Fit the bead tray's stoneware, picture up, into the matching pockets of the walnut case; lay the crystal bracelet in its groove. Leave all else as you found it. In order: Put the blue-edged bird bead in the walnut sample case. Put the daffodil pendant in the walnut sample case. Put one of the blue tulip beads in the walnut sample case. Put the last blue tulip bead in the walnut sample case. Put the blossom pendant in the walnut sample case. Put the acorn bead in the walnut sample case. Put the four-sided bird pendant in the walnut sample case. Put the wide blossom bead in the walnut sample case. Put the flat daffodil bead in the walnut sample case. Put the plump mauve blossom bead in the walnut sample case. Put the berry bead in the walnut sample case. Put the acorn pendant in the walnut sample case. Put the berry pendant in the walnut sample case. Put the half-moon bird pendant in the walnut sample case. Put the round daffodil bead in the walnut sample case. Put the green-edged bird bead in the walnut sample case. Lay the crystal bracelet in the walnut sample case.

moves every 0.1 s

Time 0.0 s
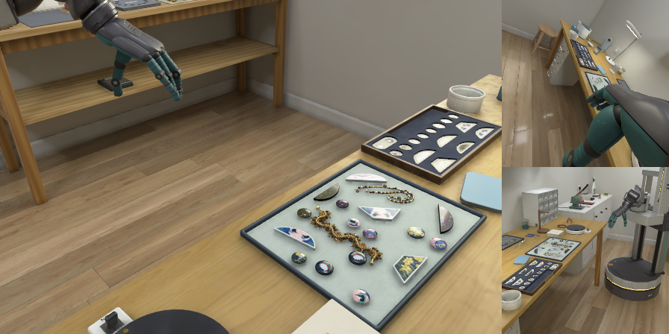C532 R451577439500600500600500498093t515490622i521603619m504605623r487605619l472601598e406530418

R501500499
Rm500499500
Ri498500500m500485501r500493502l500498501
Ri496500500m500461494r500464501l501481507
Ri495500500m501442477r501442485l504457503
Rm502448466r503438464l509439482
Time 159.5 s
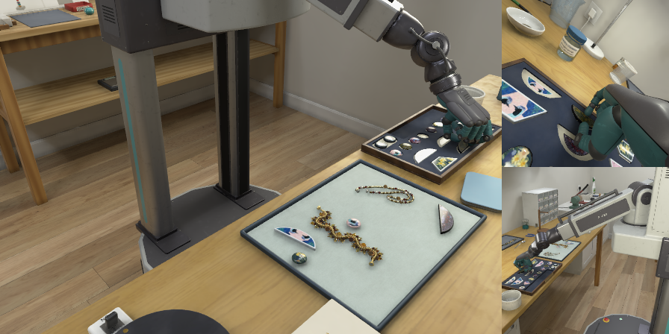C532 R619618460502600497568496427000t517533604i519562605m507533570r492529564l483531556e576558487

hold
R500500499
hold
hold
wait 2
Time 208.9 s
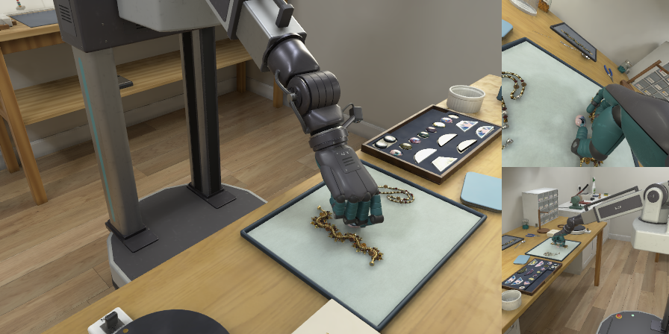C532 R544618393502600498548497412013t517525604i517570605m506536587r492531578l482532570e514558435

hold
hold
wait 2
R500502499
R501504499
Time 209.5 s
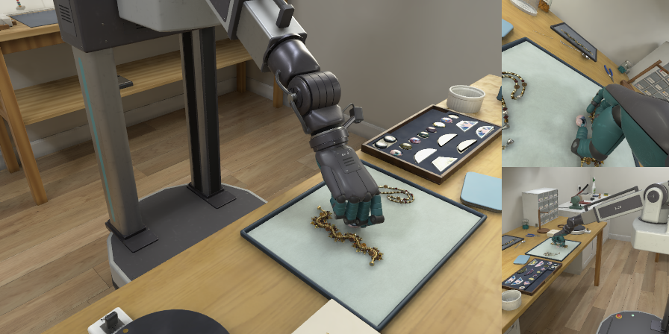C532 R544618393502600498548497412013t517525604i517570605m506536587r492531578l482532570e514558435

R501505499499500501500
R500506499
R500506499500500500500
R500506499
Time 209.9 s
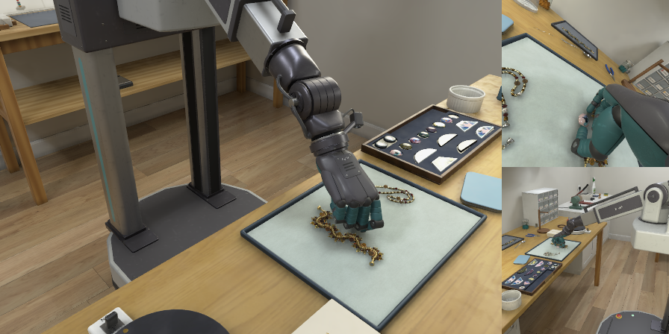C532 R544621393502600497548497412013t517525604i517570605m506536587r492531578l482532570e515560435

R500505500
hold
R500500499
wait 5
Rt500502500i500497500
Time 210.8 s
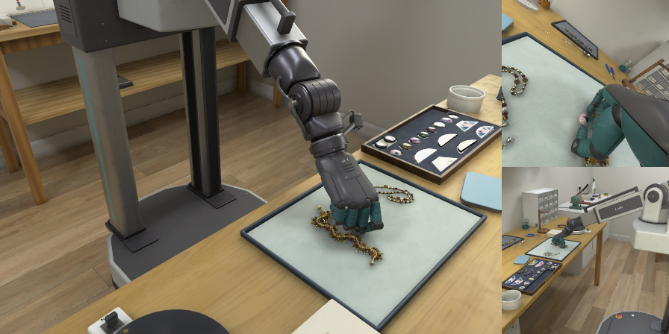C532 R544621392502600497548497412013t517525604i517570605m506536587r492531578l482532570e515561435

R500500500t501505500i501495500
hold
Ri501495499
Rt500502500i500495499
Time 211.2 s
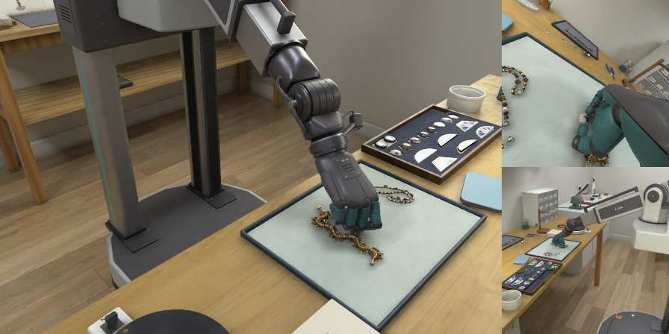C532 R544621393502600497548497412006t518530604i518565605m506536587r492531578l482532570e515561435

hold
Rt500499499i500498499
Rt500501498i501497498m500499497r500499497l501500498
Rm500498496r500499496l501499496
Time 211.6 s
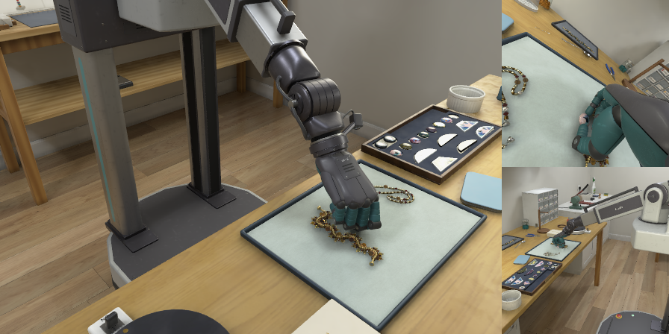C532 R544621393502600497548497412004t518529603i519563604m506536585r492531577l482532569e515561435

Rt500504499i500496499m500498496r500499496
Rt500504499i500496499m500498496r500499496l501499496
Rt500505499m500498496r500499496l501500496
Rt500505498i501495498m500499496r500499496
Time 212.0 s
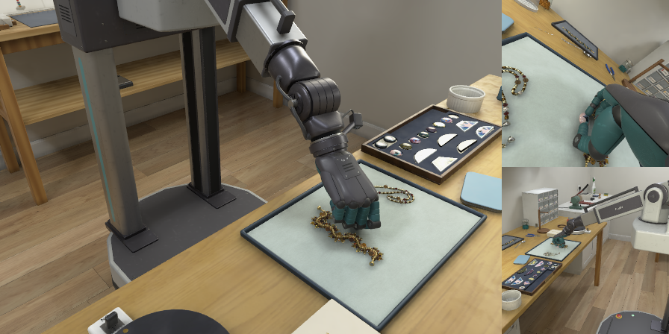C532 R544621393502600497548497412001t518531604i518562604m506533580r492530572l483531564e515561436

Rt500505498i501494497m501499496r500499496l501500496
Rm501499496r500499496l501500496
Rm500499496r500499496
Rm500499496r500499496l501500497
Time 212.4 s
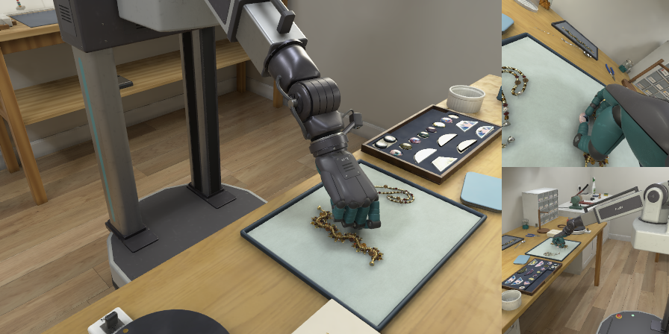C532 R544621393502600497548497412000t518532604i518562604m507532575r492529568l483531559e515561436

Rm500500496r500500496l501500497
R501501499
R501500499
Rm500500497r499500497
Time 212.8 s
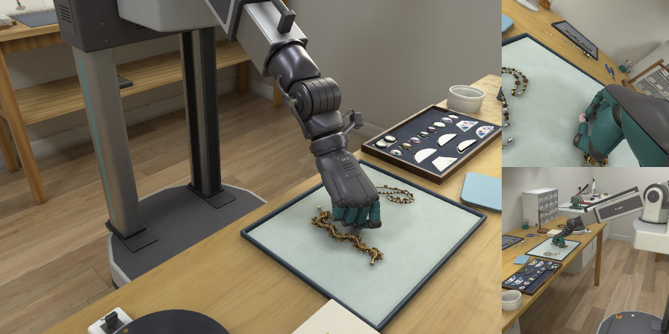C532 R544621393502600497548497412000t518532604i518562604m507532572r492529565l484531557e515561435

R500499499
hold
R500495499
R500488500
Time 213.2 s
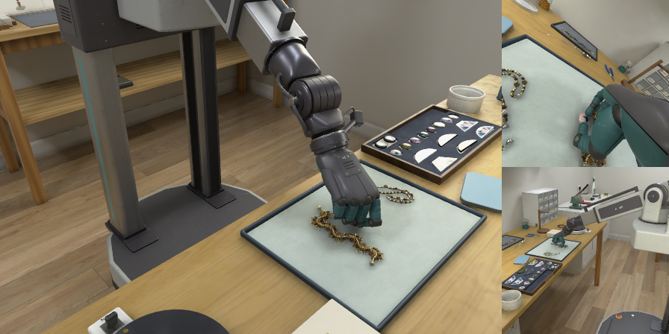C532 R544619392502600497548497412000t518532604i518562604m507532570r492528564l483531556e515560435

R503480503
R510472512500499500500
R518472522500498500500t500505496i501494498l500500501
R527482533500497500500
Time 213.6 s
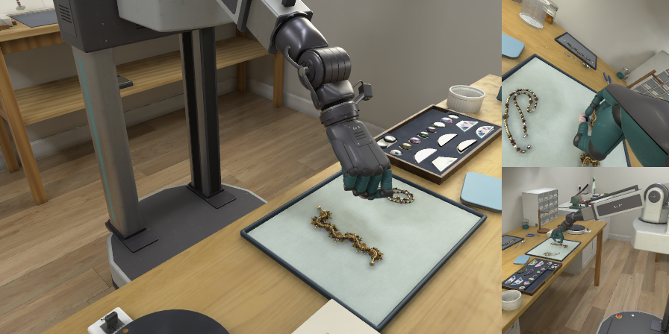C532 R549608399502600497550496413000t518532604i518562604m507532570r492528564l483531556e517551441

R532492538500497500500
R534498541501497500500
R534500541501497500500
R534501541501497500500
